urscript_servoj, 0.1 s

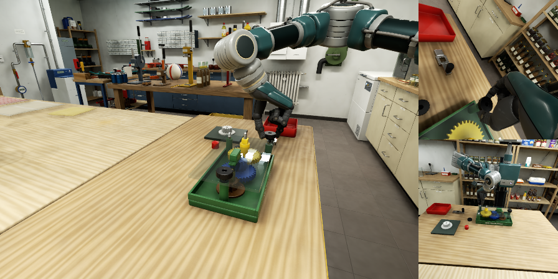R joints 110 42 -114 100 116 -112 -158, 439 -209 96, 0 0 -100, -84 -54 0, 12, tips 16 29 124, 15 67 125, 6 45 63, -10 43 56, -22 42 51. Torso joints 654. Base. Camera 384 331 290, 35 -86 -37, -93 -38 -1
servoj([1.9128, 0.7282, -1.9827, 1.7371, 2.0276, -1.9616, -2.7583])
rq_move(223)
set_thumb([0.016, 0.029, 0.124])
set_index([0.015, 0.067, 0.125])
set_middle([0.006, 0.045, 0.063])
set_ring([-0.010, 0.043, 0.056])
set_little([-0.022, 0.042, 0.051])
set_torso([0.654])
set_base([0.000, 0.000, 0.0000])

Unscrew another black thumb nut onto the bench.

servoj([1.9140, 0.7277, -1.9833, 1.7386, 2.0262, -1.9628, -2.7550])
rq_move(255)
set_thumb([0.016, 0.044, 0.120])
set_index([0.017, 0.050, 0.121])
set_ring([-0.011, 0.043, 0.056])
set_base([0.000, 0.000, -0.0007])
